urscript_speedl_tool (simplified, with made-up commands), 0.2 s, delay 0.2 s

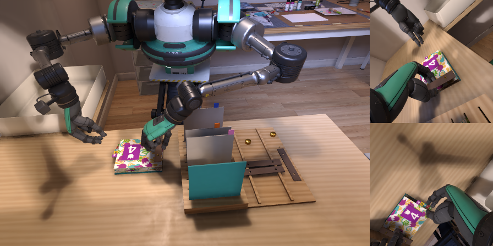R -286 477 519, 74 67 2, -67 74 -3, 11, tips 15 34 124, 24 60 125, 6 60 125, -10 40 66, -21 39 60. L -103 518 509, 0 100 -2, 100 1 7, 17, tips 15 -30 124, 24 -62 125, 6 -63 125, -10 -43 56, -22 -42 51. Base. Camera 570, -2 64 77, 100 3 0

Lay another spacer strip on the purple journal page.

right: speedl(in_tool([0.000, 0.000, 0.000, 0.00, 0.00, 0.00]), a=5)
right: rq_move(227)
right: set_thumb([0.000, 0.000, 0.000])
right: set_index([0.000, 0.000, 0.000])
right: set_middle([0.000, 0.000, 0.000])
right: set_ring([0.000, 0.000, 0.000])
right: set_little([0.000, 0.000, 0.000])
left: speedl(in_tool([0.000, 0.000, 0.000, 0.00, 0.00, 0.00]), a=5)
left: rq_move(248)
left: set_thumb([0.000, 0.000, 0.000])
left: set_index([0.000, 0.000, 0.000])
left: set_middle([0.000, 0.000, 0.000])
left: set_ring([0.000, 0.000, 0.000])
left: set_little([0.000, 0.000, 0.000])
set_base([0.000, 0.000, 0.00])
